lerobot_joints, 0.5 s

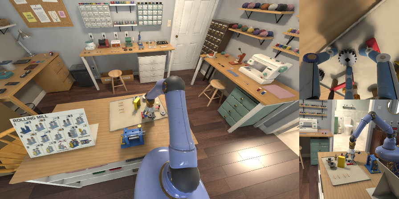R joints 7 49 16 98 -22 34 -7, 553 41 19, 4 0 -100, 87 49 3, 60, tips 0 -40 146, 32 18 146, -32 19 146. Torso joints 579. Base. Camera 19 137 784, 69 -12 -72, -17 -98 0
{"j1.pos": 6.8, "j2.pos": 49.0, "j3.pos": 15.7, "j4.pos": 98.2, "j5.pos": -22.0, "j6.pos": 33.5, "j7.pos": -7.3, "grip.pos": 42, "thumb_x.pos": 0.0, "thumb_y.pos": -40.3, "thumb_z.pos": 145.9, "index_x.pos": 31.8, "index_y.pos": 18.1, "index_z.pos": 146.1, "middle_x.pos": -31.9, "middle_y.pos": 18.5, "middle_z.pos": 146.4, "t1.pos": 578.6, "forward.pos": 0.0, "left.pos": 0.0, "turn_left.pos": 0.0}

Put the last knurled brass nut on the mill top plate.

{"j1.pos": 7.0, "j2.pos": 47.6, "j3.pos": 16.1, "j4.pos": 98.6, "j5.pos": -21.6, "j6.pos": 34.7, "j7.pos": -7.6, "grip.pos": 45, "thumb_x.pos": 0.0, "thumb_y.pos": -44.1, "thumb_z.pos": 147.5, "index_x.pos": 32.5, "index_y.pos": 18.4, "index_z.pos": 146.1, "middle_x.pos": -32.9, "middle_y.pos": 19.1, "middle_z.pos": 146.7, "t1.pos": 578.4, "forward.pos": 0.0, "left.pos": -0.2, "turn_left.pos": 0.0}
